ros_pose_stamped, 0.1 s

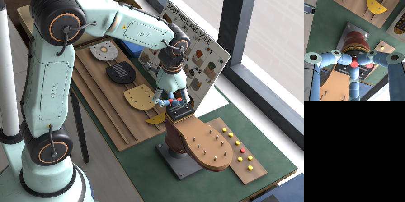R 369 -11 1033, 1 0 -100, 100 -4 1, 11, tips 0 -14 131, 12 7 131, -12 6 131. Base. Camera -129 -738 1947, 35 60 -72, 86 -50 1
pose: {position: {x: 0.3694, y: -0.0111, z: 1.0329}, orientation: {x: 0.720, y: 0.694, z: 0.005, w: 0.005}}
gripper: {position: 0.0110}
thumb: {thumb_x: 0.0000, thumb_y: -0.0139, thumb_z: 0.1312}
index: {index_x: 0.0119, index_y: 0.0066, index_z: 0.1311}
middle: {middle_x: -0.0116, middle_y: 0.0062, middle_z: 0.1310}
base: {forward: 0.0000, left: 0.0000, turn_left: 0.000}

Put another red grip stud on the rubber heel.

pose: {position: {x: 0.3694, y: -0.0111, z: 1.0319}, orientation: {x: 0.720, y: 0.694, z: 0.005, w: 0.002}}
gripper: {position: 0.0000}
thumb: {thumb_x: 0.0000, thumb_y: -0.0101, thumb_z: 0.1288}
index: {index_x: 0.0046, index_y: 0.0024, index_z: 0.1261}
middle: {middle_x: -0.0044, middle_y: 0.0022, middle_z: 0.1261}
base: {forward: -0.0002, left: 0.0000, turn_left: 0.000}
